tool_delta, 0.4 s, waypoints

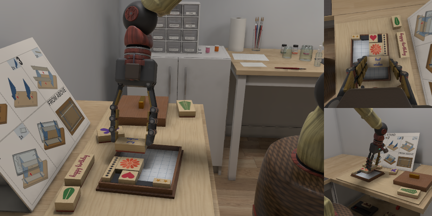R -66 338 697, -6 92 -38, -99 0 15, 70. Camera 1216, 0 36 93, 100 -1 0

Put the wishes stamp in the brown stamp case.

R499500504500500500492
